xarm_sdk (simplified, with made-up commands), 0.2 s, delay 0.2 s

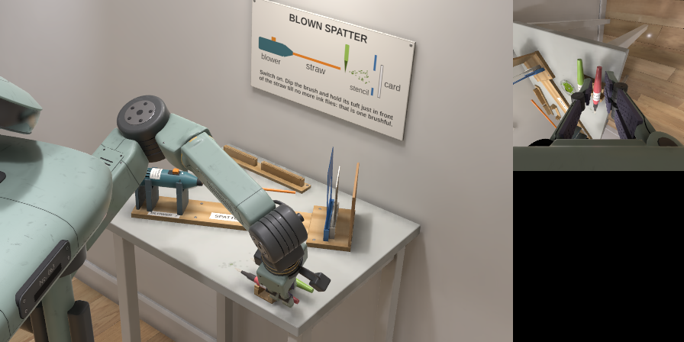R 454 -381 57, 52 4 -85, -82 30 -49, 21. Base. Camera -648 -603 956, 84 21 -50, 26 -97 2
arm.set_servo_cartesian([454.3, -381.3, 57.0, -150.0, 10.7, -103.8])
arm.set_gripper_position(147)
base.move(0.0, 0.0, 0.0)

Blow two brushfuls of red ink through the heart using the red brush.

arm.set_servo_cartesian([467.4, -380.2, 38.5, -149.9, 11.2, -103.8])
base.move(0.1, 0.0, 0.0)
